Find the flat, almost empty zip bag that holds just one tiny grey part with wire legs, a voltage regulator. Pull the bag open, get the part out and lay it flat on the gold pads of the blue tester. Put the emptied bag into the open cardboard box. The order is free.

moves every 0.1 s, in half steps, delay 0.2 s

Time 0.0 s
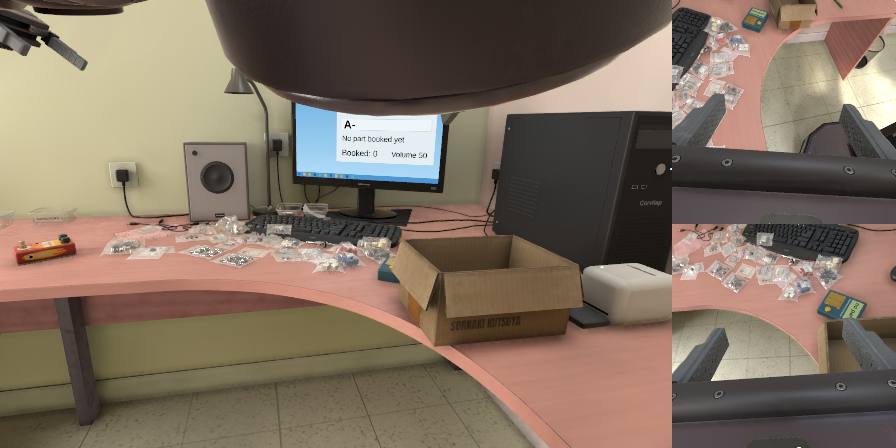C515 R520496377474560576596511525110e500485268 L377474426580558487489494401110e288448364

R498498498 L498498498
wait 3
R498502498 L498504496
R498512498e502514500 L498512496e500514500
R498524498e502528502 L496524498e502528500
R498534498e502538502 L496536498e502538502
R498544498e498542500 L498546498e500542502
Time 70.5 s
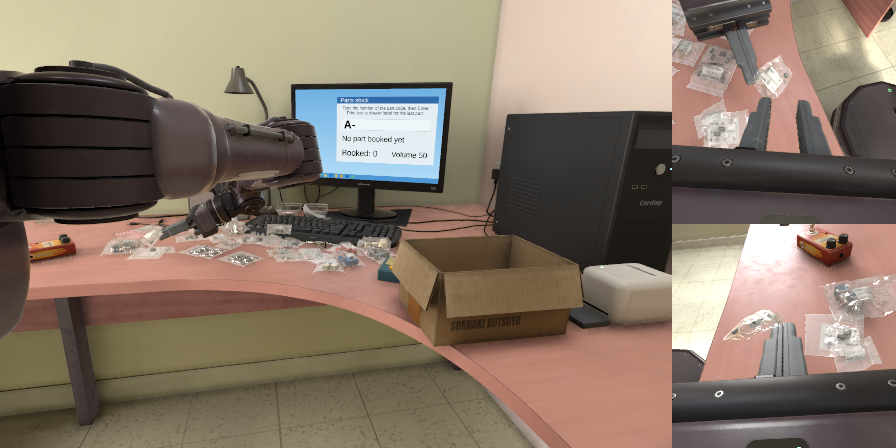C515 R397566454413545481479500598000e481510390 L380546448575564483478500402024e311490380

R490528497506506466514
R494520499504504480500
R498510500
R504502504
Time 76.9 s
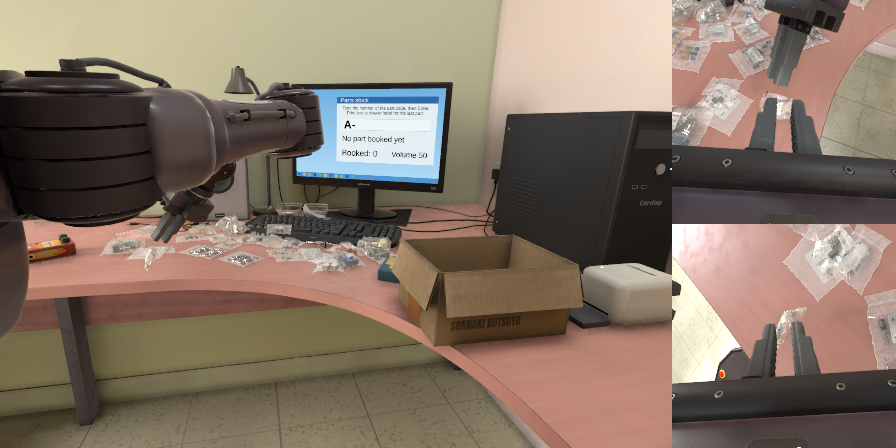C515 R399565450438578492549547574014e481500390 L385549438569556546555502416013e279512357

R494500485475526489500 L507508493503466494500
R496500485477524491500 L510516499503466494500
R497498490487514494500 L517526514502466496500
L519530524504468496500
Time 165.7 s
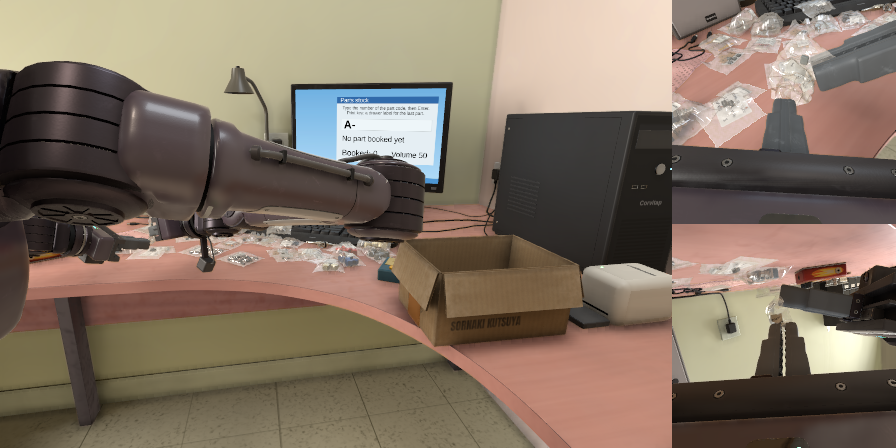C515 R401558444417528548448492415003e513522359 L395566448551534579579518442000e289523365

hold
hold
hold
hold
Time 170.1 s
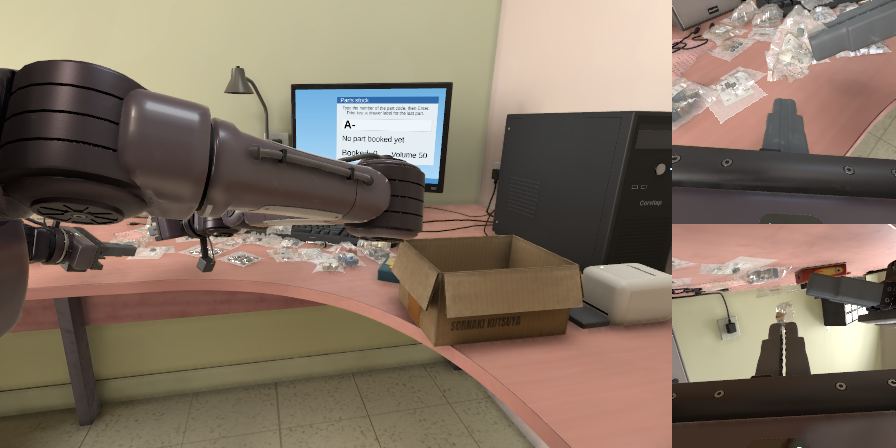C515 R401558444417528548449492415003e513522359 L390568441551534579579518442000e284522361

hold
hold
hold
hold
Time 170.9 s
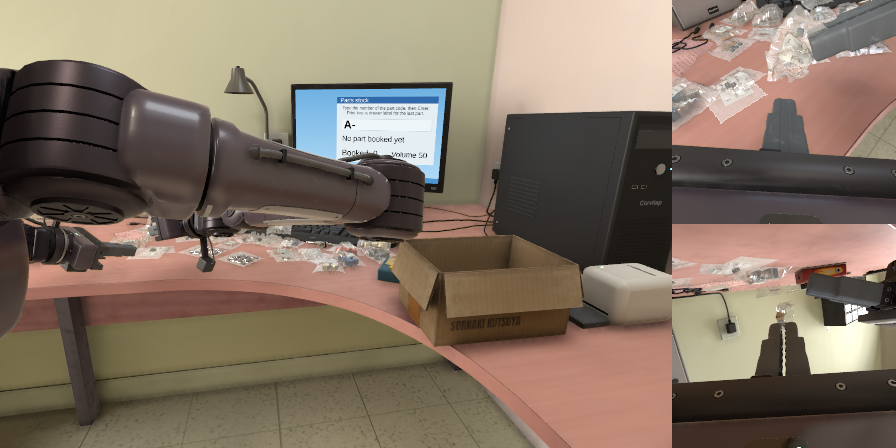C515 R401558444417528548449492415003e513522359 L390568441551534579579518442000e284522361

R498498500508492499500 L490490497496514502540
R498500500517482496500 L479482494491530505500
R498500498519478494500 L473478491489536505500
R500500500517478492500 L473480489489534505500
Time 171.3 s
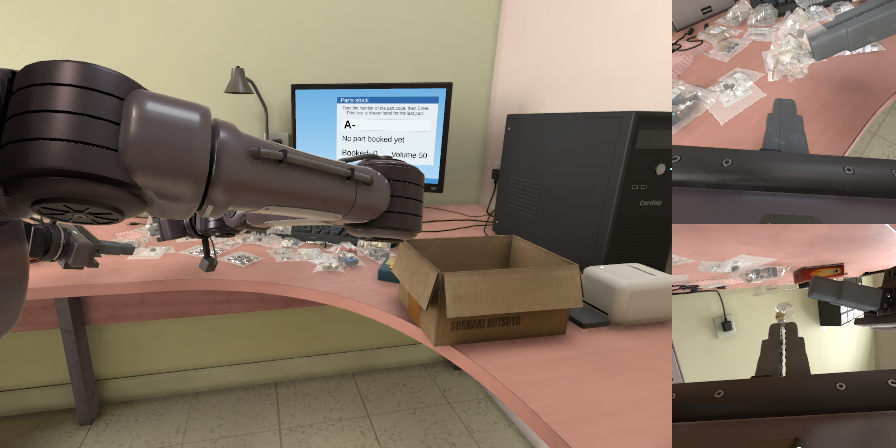C515 R400558444413526542456500410003e512522360 L387565441561538570570517430000e281518358

R500500500517478494500 L473480489489534507500
R500500500519478494500 L477480491489534507500
R500500498519480494500 L484478496489534507500
R500500498517480494500 L490478503489534507500
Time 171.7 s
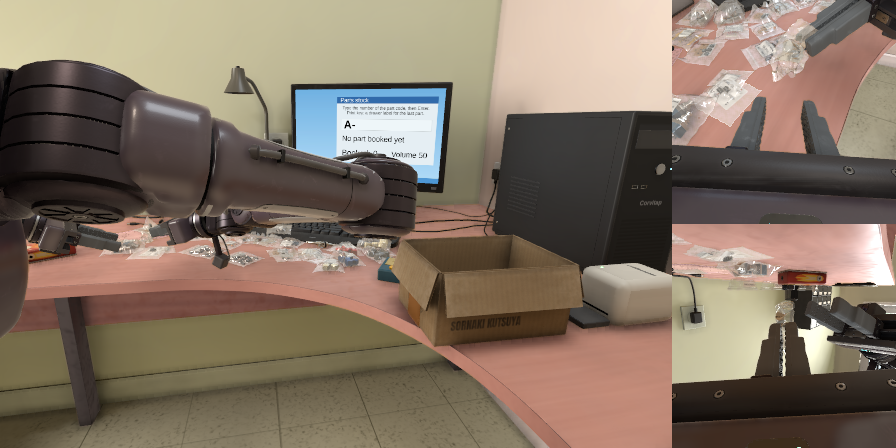C515 R401558444408525531472515405003e511522362 L382561439574546548548513413040e277511354

R500500500517478494500 L497478508489534509500
R500500500519478492500 L503478512489534511500
R502500500519478492500 L504478515489534511500
R502502498519478494500e483488528 L507478513489534511500
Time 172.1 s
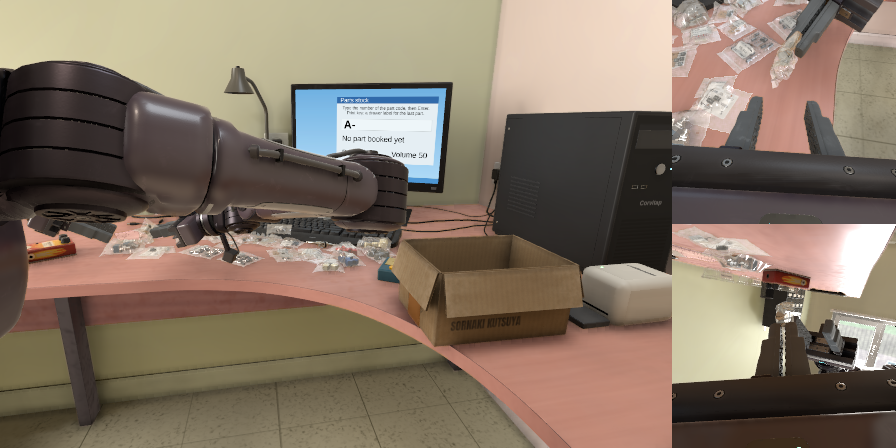C515 R401559444405527519489529405003e508521366 L381556441580555524523507403040e281504360

R500502498517480494500 L505478513489534511500
R500500498517480494500 L503476512489530509500
R500500498519478494500 L501484506493518505500
R502502498517480494500
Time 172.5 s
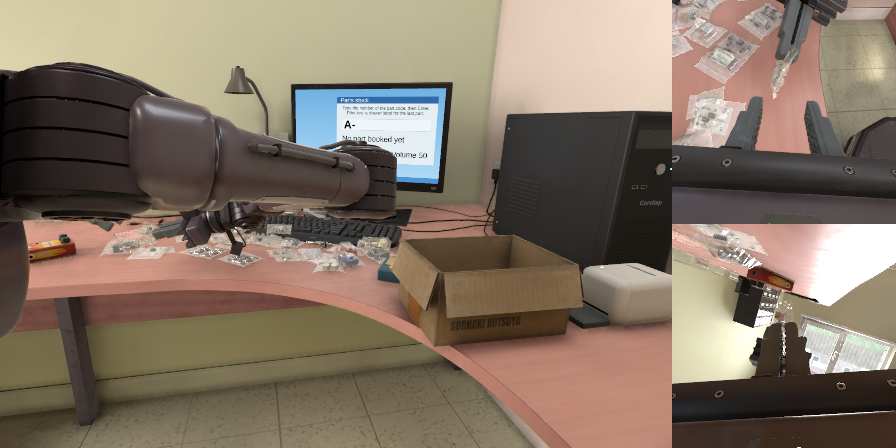C515 R401559445405529509504540409003e505518371 L382552444579561501501500400040e294496371

R500500498511488495500
hold
R498498498 L500498498
hold
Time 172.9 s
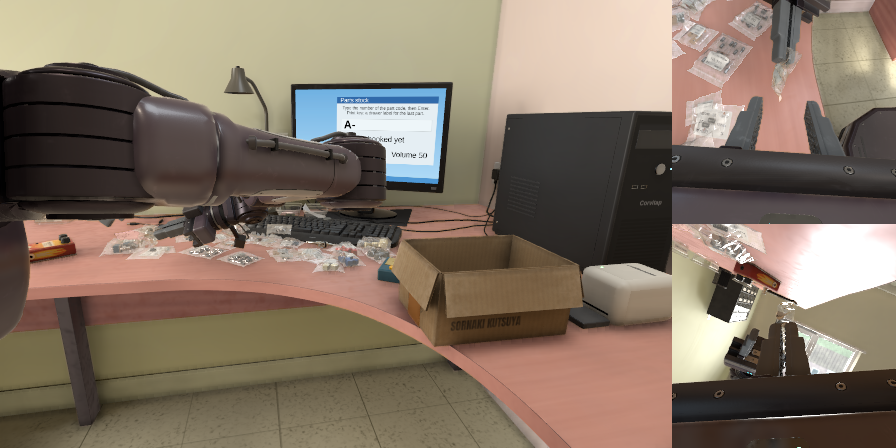C515 R401560445405531502514548413003e503516373 L382552445579562499499500400040e295495372

R498498498502498500500
R498500498528490499500
R500500498561480499500
R500496498577476499500
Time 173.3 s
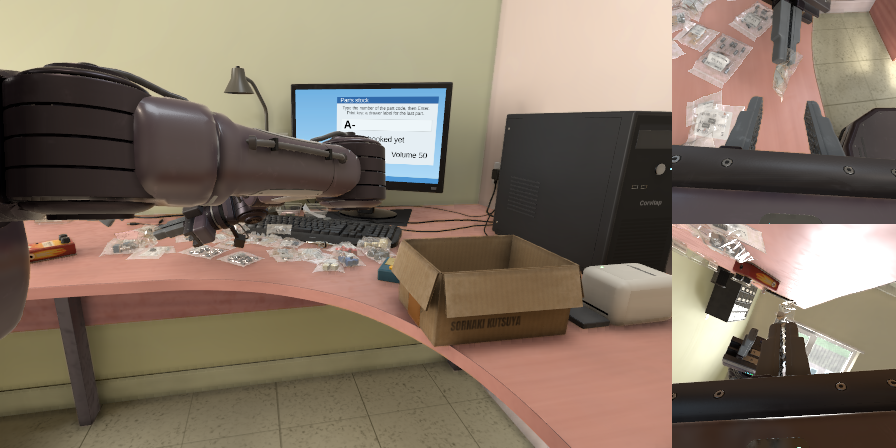C515 R401560445405531501519561423003e503515374 L382552445579562499499500400040e295495372

R500498498579476497500
R498498498581474497500
R498498498581472499500e491478509
R498498498581474499500
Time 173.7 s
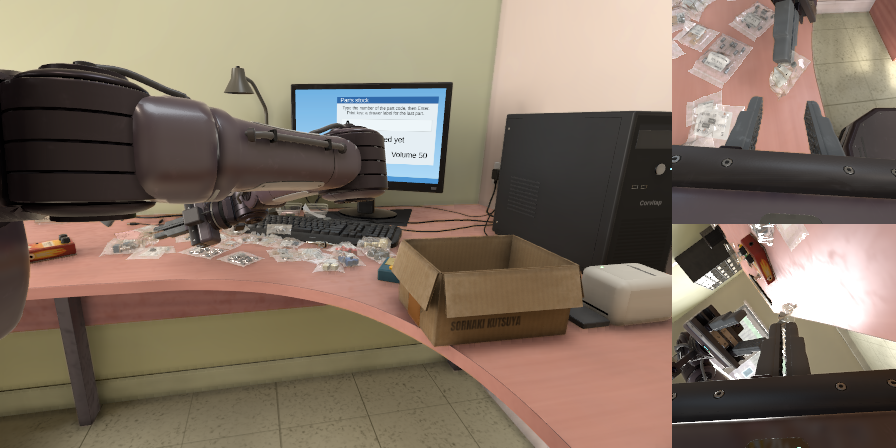C515 R401560445405531501530593477003e503512374 L382552445579562499499500400040e295495372

R500498498581474497500
R500500498581474497500
R498498498581474499500
R498498498579474499500
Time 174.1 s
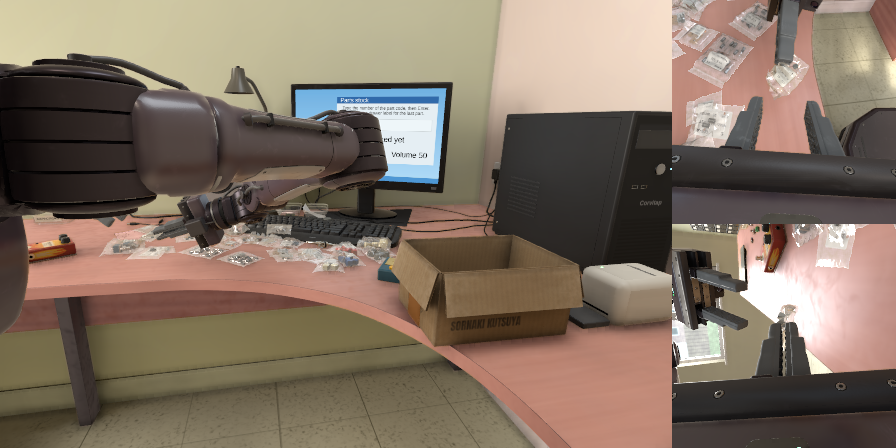C515 R401560445405531501530590533003e502508375 L382552445579562499499500400040e295494372

R500496498579474497500
R500498498581474497500
R498498498581474499500
R498498498579474499500
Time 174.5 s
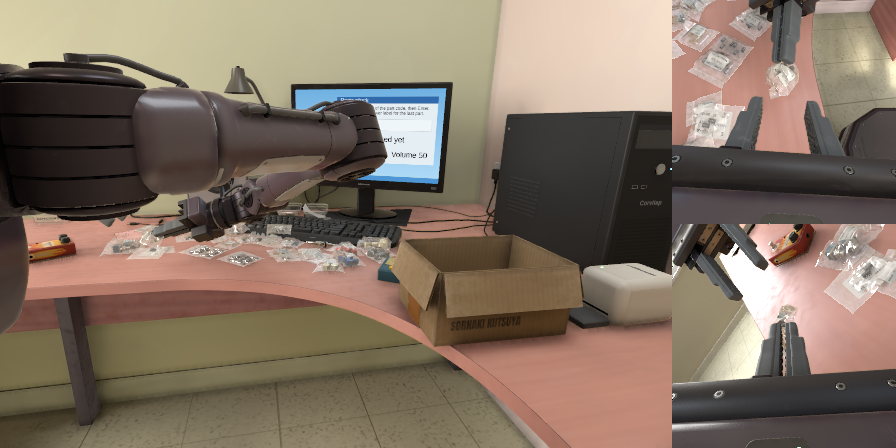C515 R401560445405531502518552584003e501504376 L382552445579562499499500400040e295494372

R500498498577474497500e485480510
R500498498553482498500
R498498498520492500500
hold
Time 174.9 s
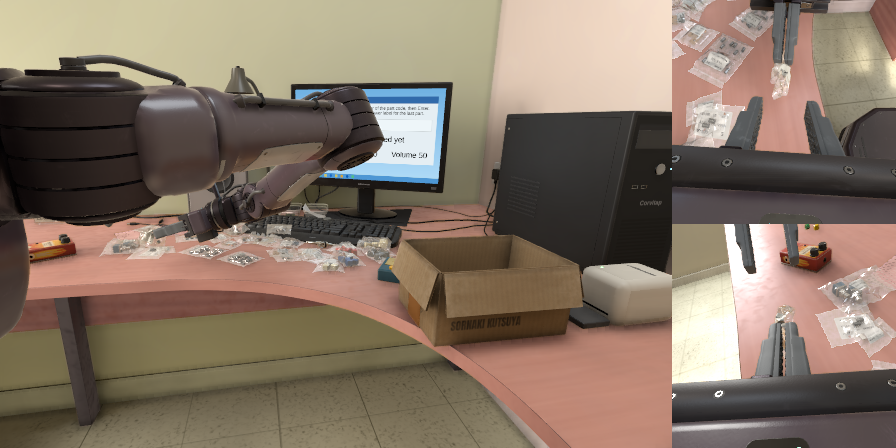C515 R401560445405531501502502600003e500501378 L382552445579562499499499400040e295495372

hold
hold
hold
hold
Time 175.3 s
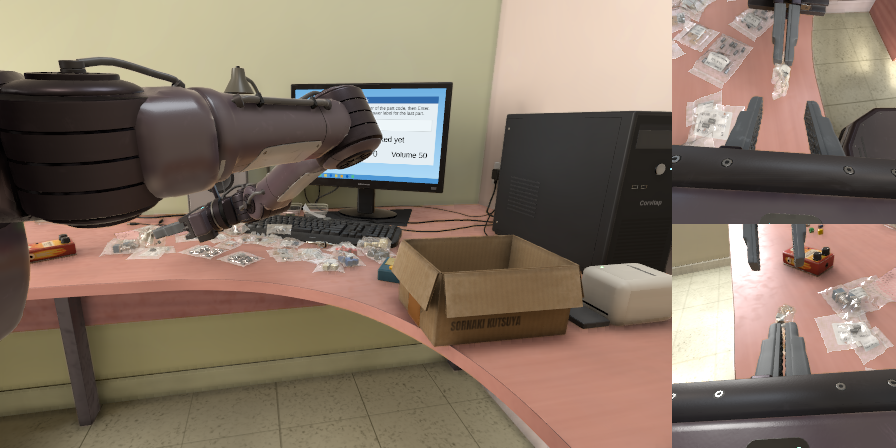C515 R401560445405531501501500600003e500501378 L382552445579562499499500400040e295495372

hold
hold
hold
hold
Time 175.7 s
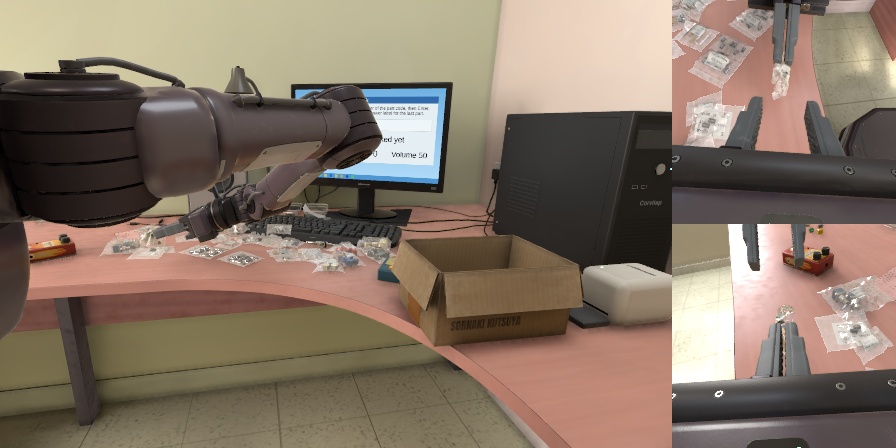C515 R401560445405531501501501600003e500501378 L382552445579562499499500400040e295495372

hold
hold
hold
hold
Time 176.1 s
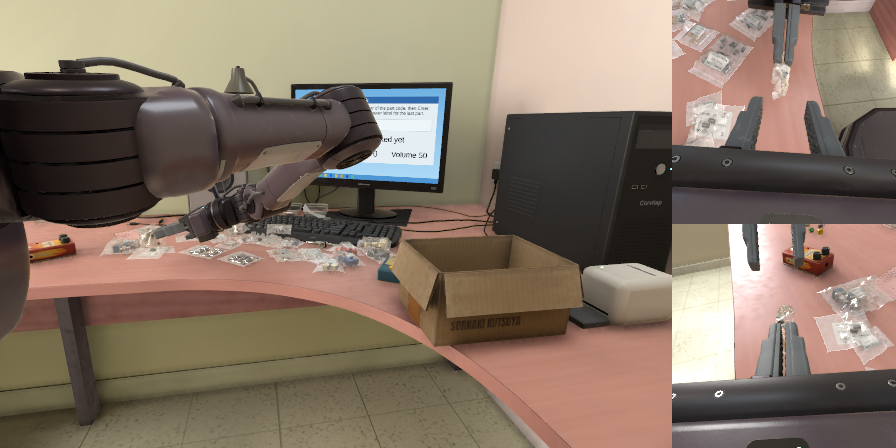C515 R401560445405531501501501600003e500501378 L382552445579562499499500400040e295495372

hold
hold
hold
hold
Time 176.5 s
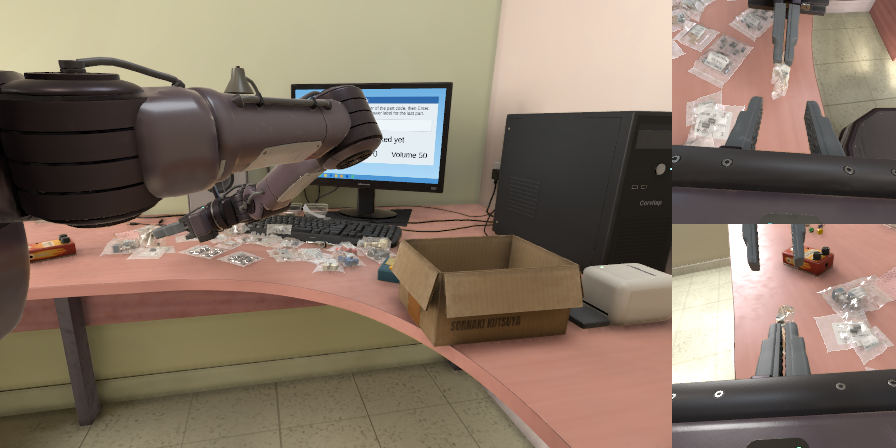C515 R401560445405531501501501600003e500501378 L382552445579562499499500400040e295495372

hold
hold
hold
hold
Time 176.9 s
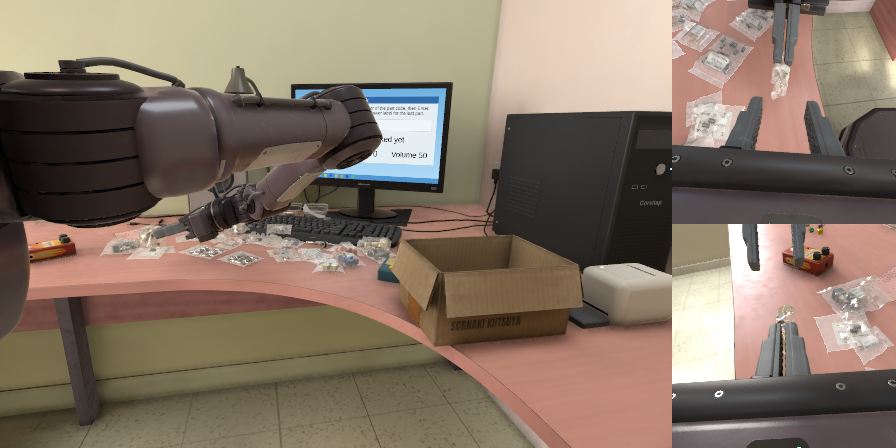C515 R401560445405531501501501600003e500501378 L382552445579562499499500400040e295495372

hold
hold
hold
hold
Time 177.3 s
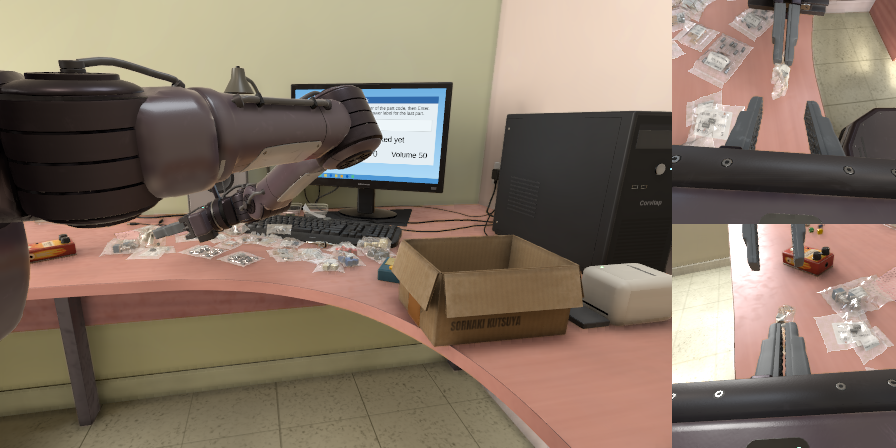C515 R401560445405531501501501600003e500501378 L382552445579562499499500400040e295495372

hold
hold
hold
hold
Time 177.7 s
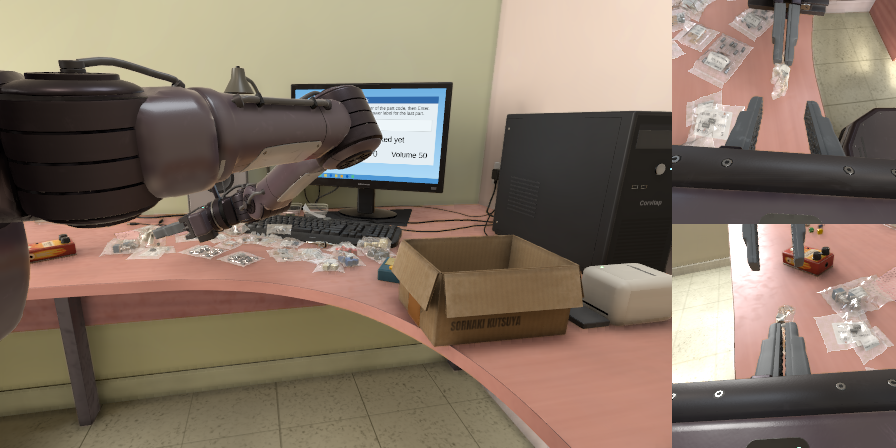C515 R401560445405531501501501600003e500501378 L382552445579562499499500400040e295495372

hold
hold
hold
hold
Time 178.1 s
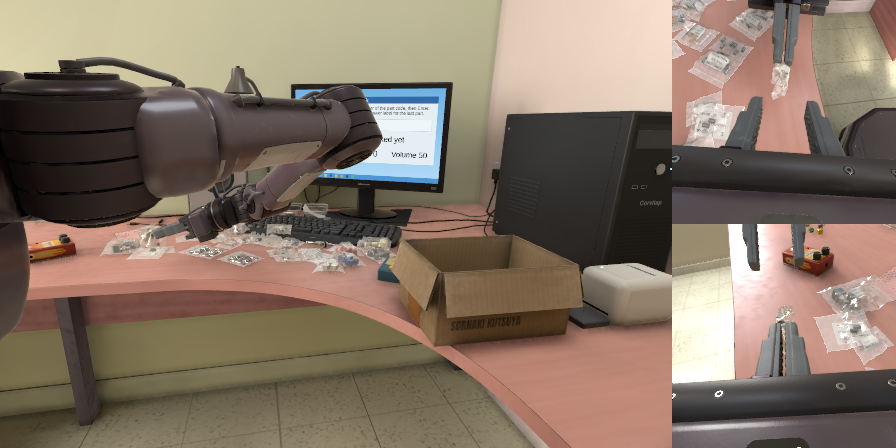C515 R401560445405531501501501600003e500501378 L382552445579562499499500400040e295495372

R496500500495512489500 L503506494503494494540
R494502501488522479500e507480493 L505516491503488488540
R494502501485524474500 L501518488502484486540
R494504501485522474500 L503516490504484484540
